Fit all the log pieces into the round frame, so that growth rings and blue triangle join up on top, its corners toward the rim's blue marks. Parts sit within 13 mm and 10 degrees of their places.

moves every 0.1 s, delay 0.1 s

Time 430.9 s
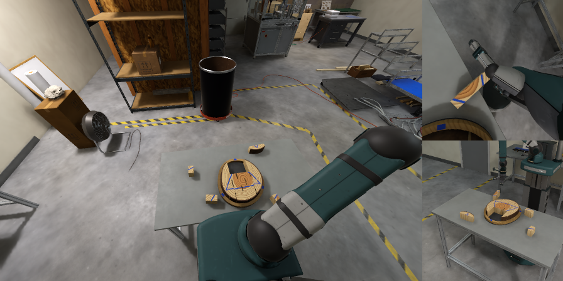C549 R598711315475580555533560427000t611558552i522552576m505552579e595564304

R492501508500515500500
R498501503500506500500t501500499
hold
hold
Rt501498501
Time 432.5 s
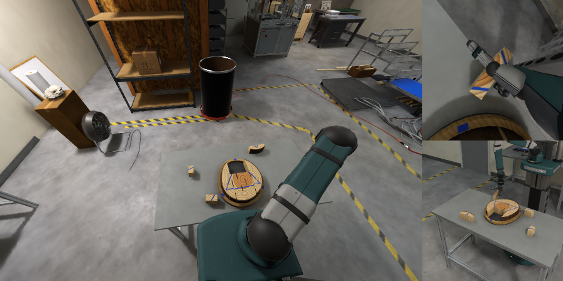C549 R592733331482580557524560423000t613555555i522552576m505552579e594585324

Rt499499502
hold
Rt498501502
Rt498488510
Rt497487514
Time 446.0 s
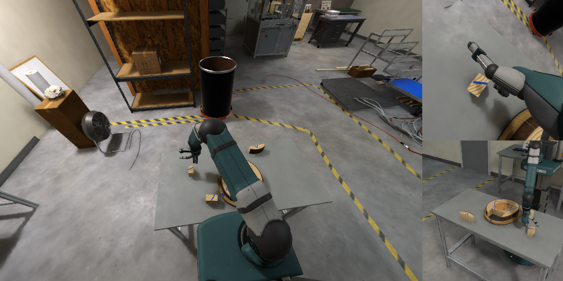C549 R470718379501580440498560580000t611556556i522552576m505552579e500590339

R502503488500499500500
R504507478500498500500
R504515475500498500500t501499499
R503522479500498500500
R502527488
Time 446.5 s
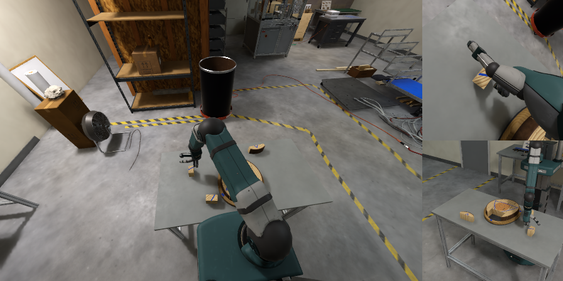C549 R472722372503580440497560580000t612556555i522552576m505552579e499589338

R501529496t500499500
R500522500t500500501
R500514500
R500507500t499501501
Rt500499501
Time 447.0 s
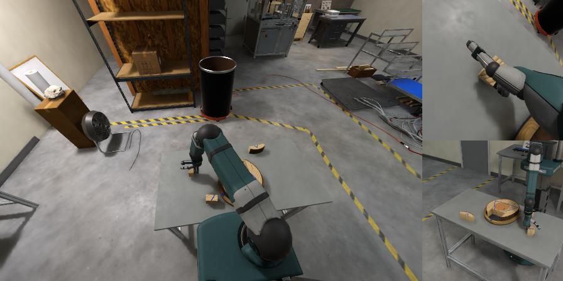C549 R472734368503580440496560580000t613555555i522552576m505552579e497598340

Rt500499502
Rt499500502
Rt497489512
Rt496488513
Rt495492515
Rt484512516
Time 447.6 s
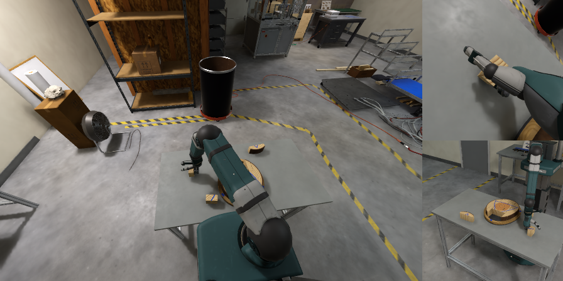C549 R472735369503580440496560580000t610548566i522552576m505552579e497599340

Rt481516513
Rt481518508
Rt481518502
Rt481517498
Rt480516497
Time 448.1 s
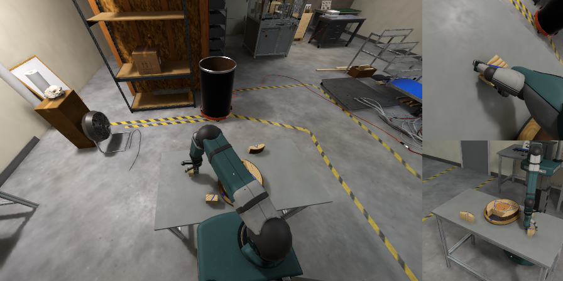C549 R472735369503580440496560580000t587565583i522552576m505552579e497599340

Rt479514495
Rt479512494
Rt479512493
Rt479511493
Rt487507497
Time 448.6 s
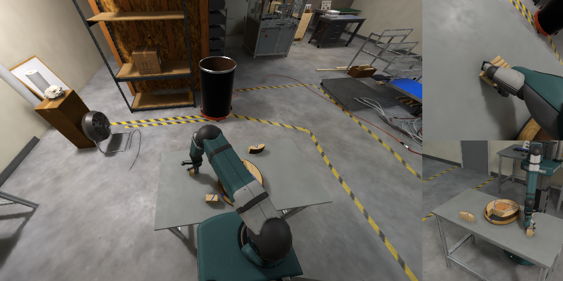C549 R472735368503580440496560580000t572579579i523552576m505552579e497599340

Rt491504499
R501499500
R501493500
R500485500
R500471500
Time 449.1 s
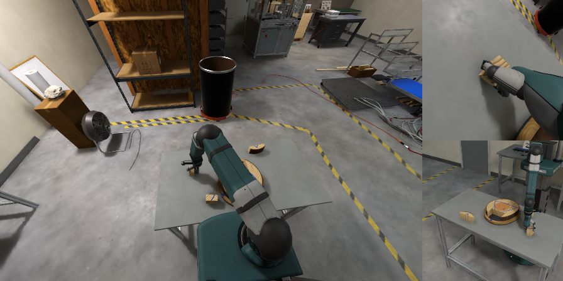C549 R472734368503580440496560580000t573579578i522552576m505552579e497597340

R503460501500499500500
R517461504500493500500
R534470508500486500500
R554483515500477500500
R570494520499470500500
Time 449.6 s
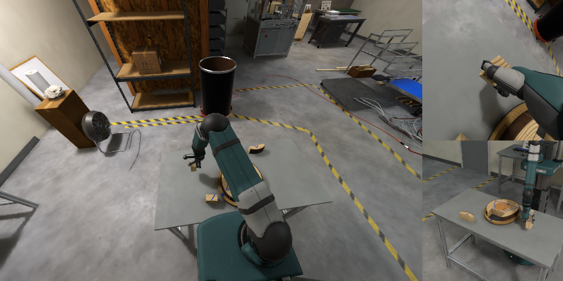C549 R480716371509580441487560579000t573579578i522552576m505552579e504582338

R576498522499466499500
R574499523500465500500
R573498524500464500500
R571498525500464500500
R568499525500463500500
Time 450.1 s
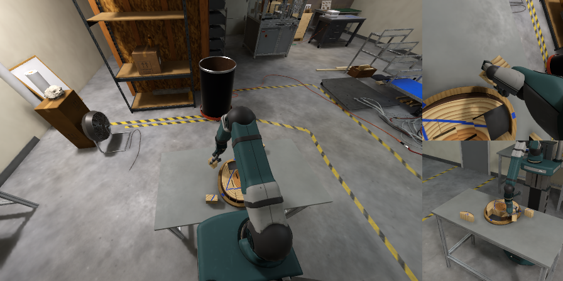C549 R520714383542580457444560557000t573579578i522552576m505552579e525581344

R565499526500462500500
R563498525500462500500
R558498524500463500500
R543501518500470500500
R527503512500480500500
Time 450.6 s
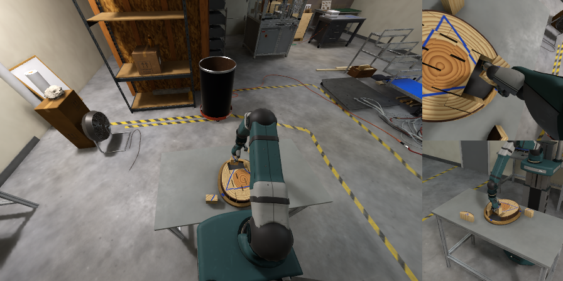C549 R556714398560580494420560508000t573579578i522552576m505552579e544586347

R513502506500489500500
R505500502
hold
R500500501
hold
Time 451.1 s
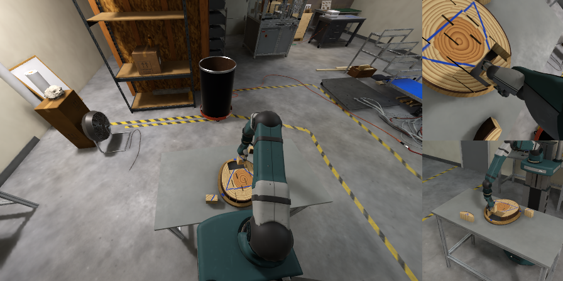C549 R564714402560580506421560492000t573579578i522552576m505552579e548589347

hold
R499500500500499500500
R500501501
R500503501500498500500
R500507501500498500500
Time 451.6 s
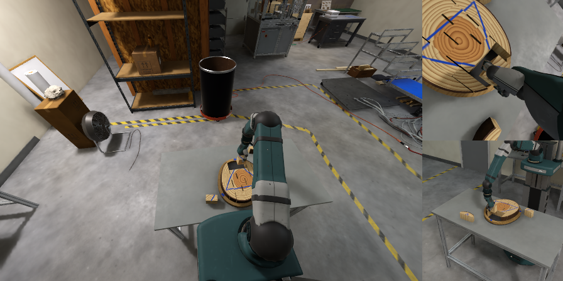C549 R564715403560580506421560491000t573579578i522552576m505552579e548589348

R500513501
R500520500500499500500
R501524500
R502526500
R502524500
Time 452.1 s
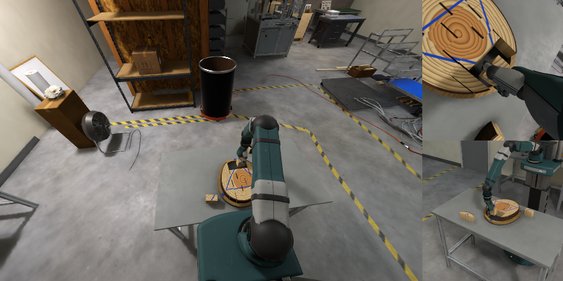C549 R564723403560580508421560489000t573579578i522552576m505552579e548596350

R502520500
R501513500
R500507500
hold
R500500500
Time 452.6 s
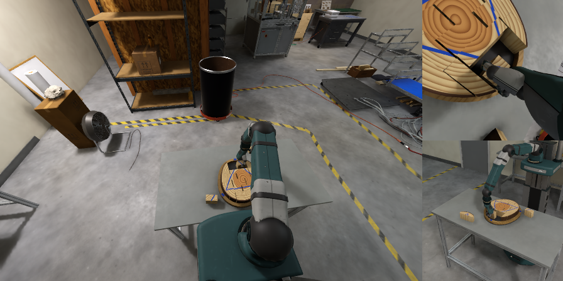C549 R565733403560580508421560489000t573579578i522552576m505552579e549604351

hold
hold
Rt511492501
Rt513490501
Rt513490501
Rt505496500
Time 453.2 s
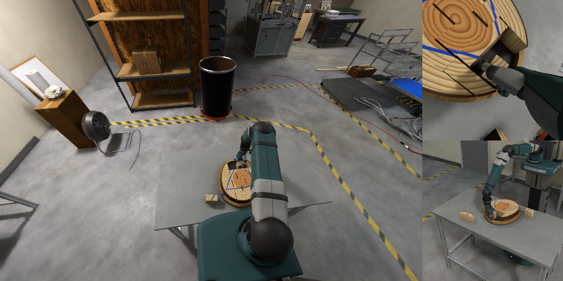C549 R565733403560580508421560489000t580574579i522552576m505552579e549604351

Rt498503500
Rt495505500
Rt496505500
hold
hold
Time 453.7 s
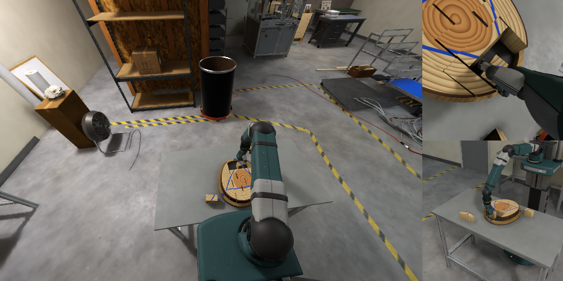C549 R565733403560580508421560489000t582574579i522552576m505552579e549604351

R500495500
R500490501
R500488501
R500489501
R500493501
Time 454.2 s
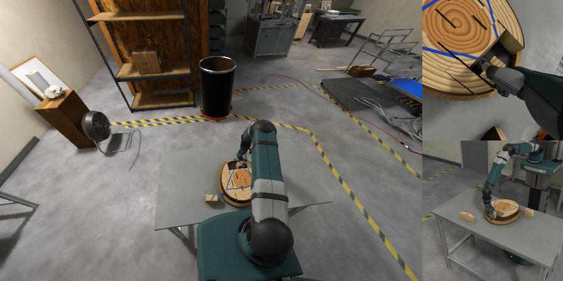C549 R565729403560580508421560489000t581575579i522552576m505552579e549601351

hold
hold
Rt514492494
Rt523484489
Rt521484488
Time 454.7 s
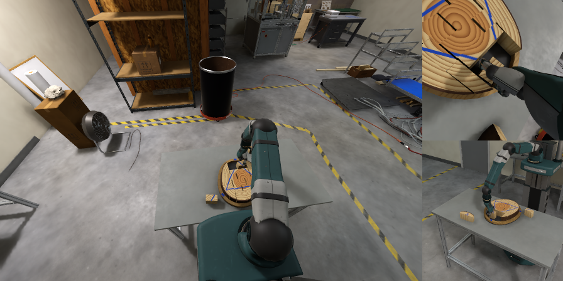C549 R565727404560580508421560489000t588572576i522552576m505552579e549600350

Rt513490490
Rt506497492
Rt503500494
Rt501501496
Rt500501498
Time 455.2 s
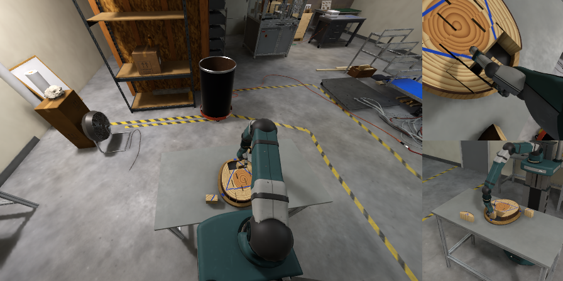C549 R565727404560580508421560489000t607560561i522552576m505552579e549600350

Rt500501499
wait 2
R498505500500501500500
R496510500500503500500
R495512501500503500500
R495510501500503500500
R498506497t500500499
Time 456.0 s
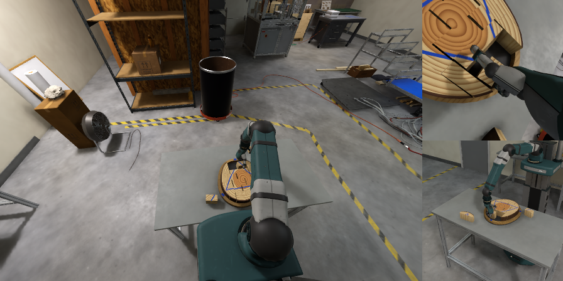C549 R563731404560580506421560492000t607561560i522552576m505552579e548603351

R501502494
R504500490
R506500486
R506500487t500501499
R504499489
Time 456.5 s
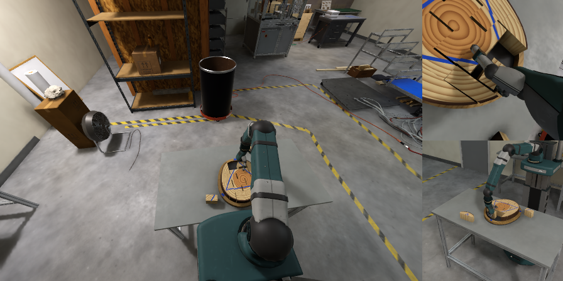C549 R564733400560580505420560493000t607561559i522552576m505552579e549602351

R503499492
R502500495t501499499
R500499500
R499496504t502498499
R499491504t502498499
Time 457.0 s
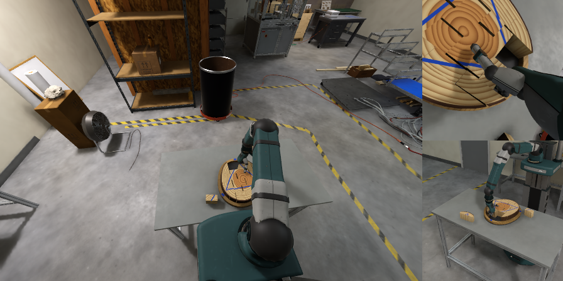C549 R565732396560580505420560493000t607561558i522552576m505552579e550600350

R499484503t502498499
R496472502500499500500t502498499
R491464501500498500500t502498499
R487469500500497500500
R485479499500497500500t501499499
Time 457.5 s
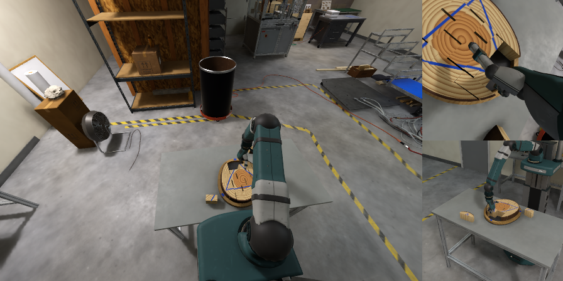C549 R563721398560580506421560492000t610558556i522552576m505552579e548591348

R490489500500498500500t501499499
R495495501
Rt500500499
hold
hold
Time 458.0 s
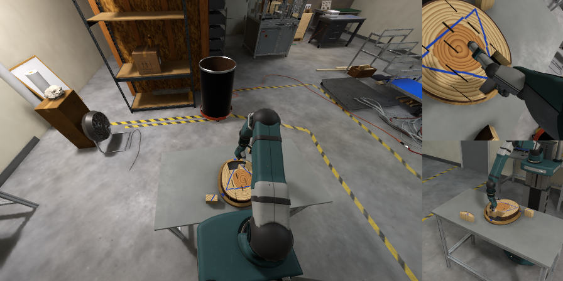C549 R559715398560580508421560490000t612557555i522552576m505552579e545585347

R495501495500501500500t500501500
R488501488500502500500t500501500
R478501479500504500500
R468502470500505500500t500500499
R458503462500506500500
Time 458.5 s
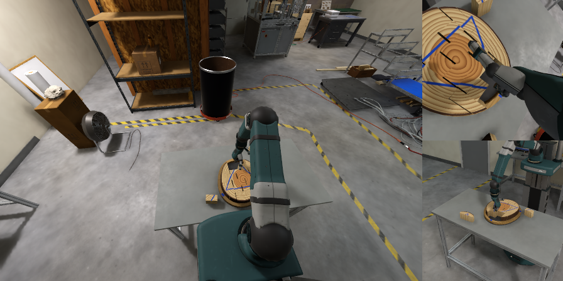C549 R552715391560580506420560493000t611558555i522552576m505552579e542583346

R451503456500506500500
R447503452499506500500t500500499
R446503453499505500500t500501499
R446504454500503500500
R447504456500502500500
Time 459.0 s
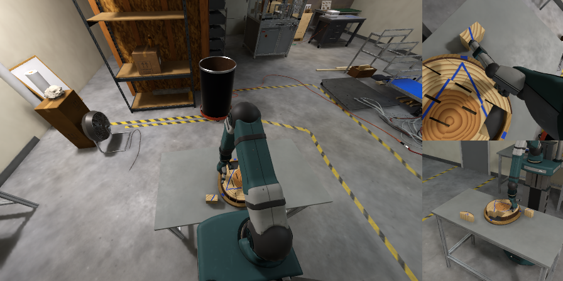C549 R525717366560580500420560501000t611558553i522552576m505552579e525575341

R453503462
R463502469t501499499
R476502479
R486501487t501499500
R493501493
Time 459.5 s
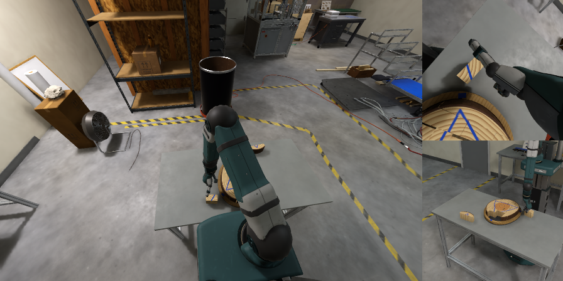C549 R505718349560580499420560502000t612558552i522552576m505552579e507573334

R497500497t500499501
R499500499t500498502
hold
Rt500500501
R500500500
R502501498
R510503491500501500500t500499500
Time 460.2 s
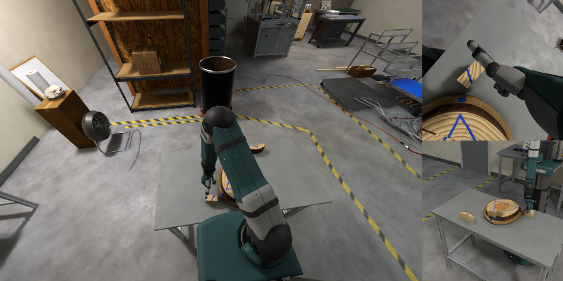C549 R503718348560580499420560502000t612556554i522552576m505552579e505573333

R518507483500503500500t500499501
R520514481500504500500
R518521484500503500500t500500501
R510527491500502500500
R503529497
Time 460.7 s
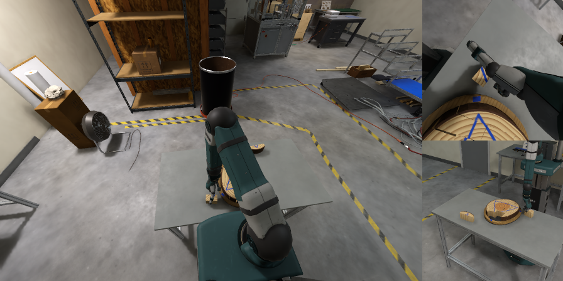C549 R511724340560580496420560505000t612556555i522552576m505552579e507577337

R500523500t500500501
R500515500
R500507499t500499502
hold
hold
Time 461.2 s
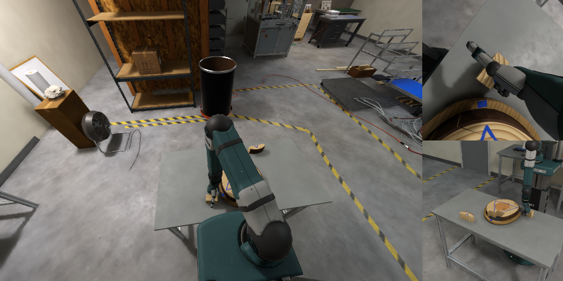C549 R512735339560580495420560506000t612555557i522552576m505552579e505587341

hold
Rt496490512
Rt497488512
Rt492499516
Rt482514516
Rt480517512
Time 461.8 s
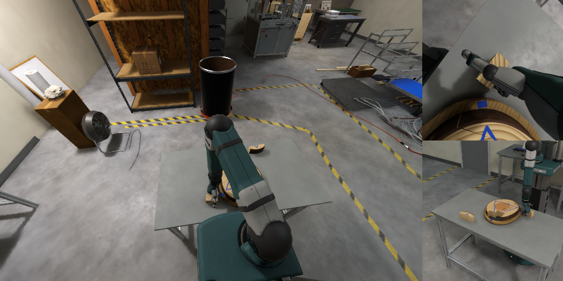C549 R512735339560580495420560506000t608546570i522552576m505552579e505587341

Rt480518508
Rt480518501
Rt480517498
Rt479515496
Rt478513495
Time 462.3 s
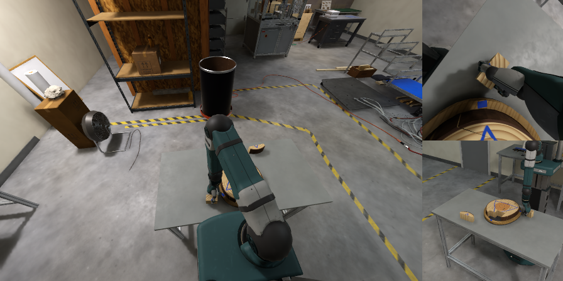C549 R512735339560580495420560506000t578574582i522552576m505552579e505587341

Rt479512493
Rt479512492
Rt486507498
Rt491504501
R500499500t491503502
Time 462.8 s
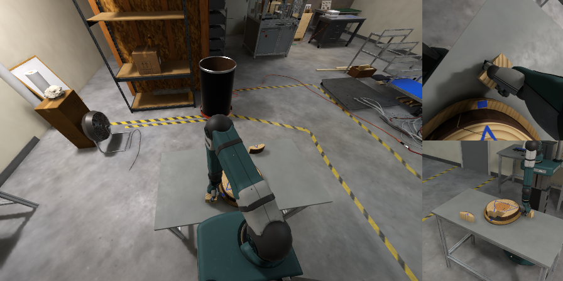C549 R512735339560580495420560506000t572581577i523552576m505552579e505587341

R500494500
R500486500t490505499
R500472500
R501461502
R505461510
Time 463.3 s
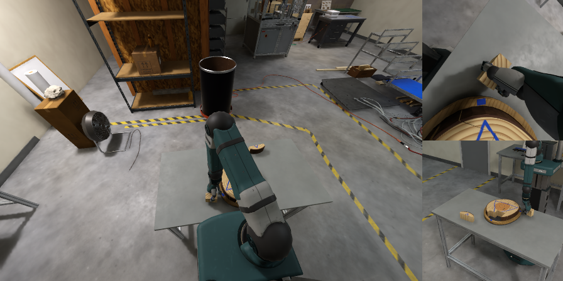C549 R512728339560580496420560506000t573579580i522552576m505552579e506581338

R512470522
R521482539
R530493552
R537498555500498500500
R540498553500496500500
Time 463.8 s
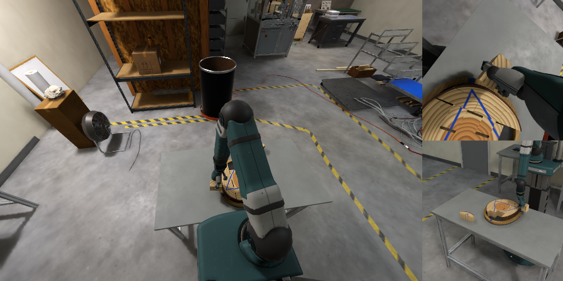C549 R521715355560580495420560506000t573579580i522552576m505552579e519571337

R539498554500495500500
R537498557500494500500
R535498558500492500500
R533499556501492500500
R525501543501493500500
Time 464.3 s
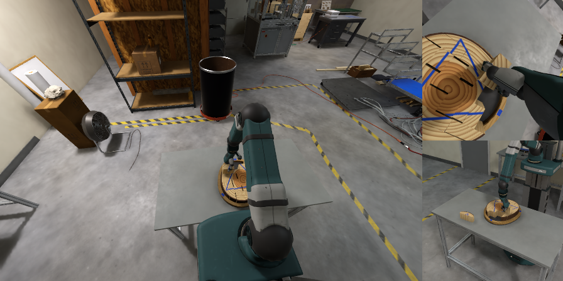C549 R541714386560580501420560498000t573579580i522552576m505552579e535579344

R516502528501495500500
R507502514
R503501505500499500500
hold
hold
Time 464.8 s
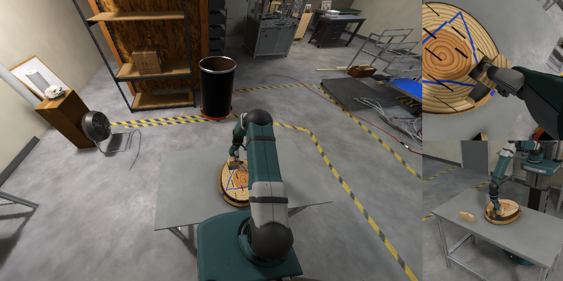C549 R549715400560580506421560492000t573579580i522552576m505552579e540586347

hold
R499503500
R500507500500499500500
R500514500
R500521500500499500500
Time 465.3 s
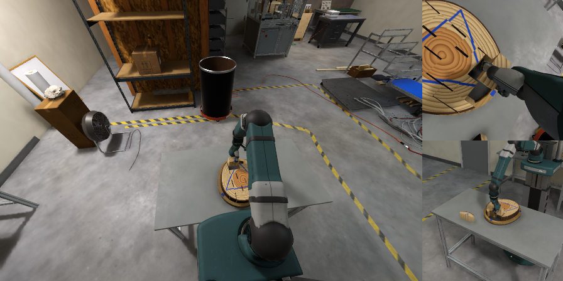C549 R549717400560580507421560491000t573579580i522552576m505552579e540588348

R500525500
R500526500
R500523499
R499519500
R499513500
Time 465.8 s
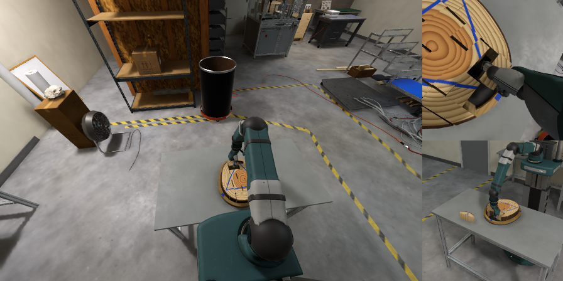C549 R549730400560580507421560491000t573579580i522552576m505552579e540598351

R500507500
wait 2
R500500500
hold
Rt506496501
Rt511492501
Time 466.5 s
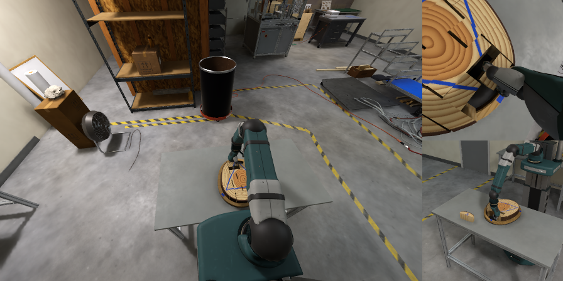C549 R549733400560580507421560491000t573579580i522552576m505552579e539601351

Rt509492501
Rt503496500
Rt499501499
Rt497503499
Rt497504499
Rt497503499
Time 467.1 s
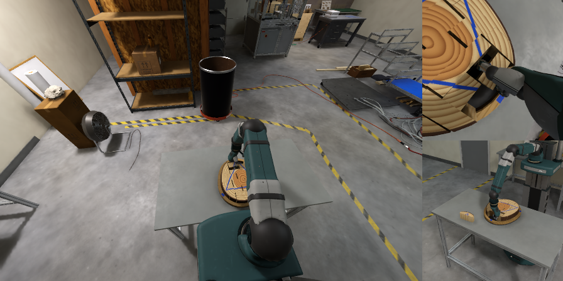C549 R549733400560580507421560491000t581573580i522552576m505552579e539601351

hold
hold
R500495500t499501499
R500490501
R500488501
R500489500t499501500
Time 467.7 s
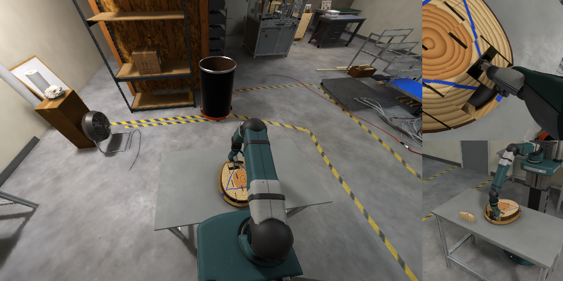C549 R549730400560580507421560491000t578576579i522552576m505552579e539600351

R500493500
R500498500
hold
hold
Rt504501495
Rt519489491
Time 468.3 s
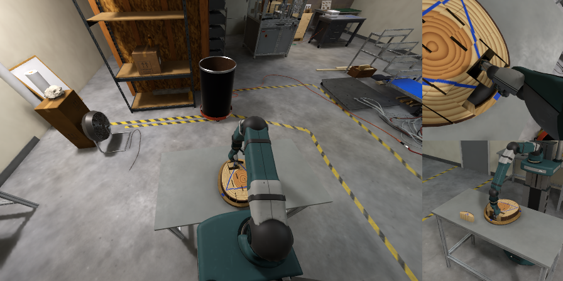C549 R549728400560580507421560491000t577577578i522552576m505552579e539597351

Rt517491491
Rt514491492
Rt509494492
Rt506496493
Rt504498495
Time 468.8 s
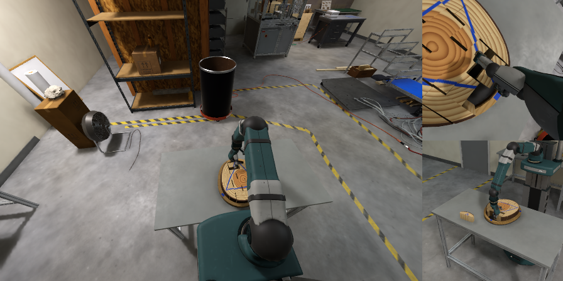C549 R549728400560580507421560491000t598566566i522552576m505552579e539597351

hold
hold
R500505501500501500500
R501510502500502500500
R501512502500502500500
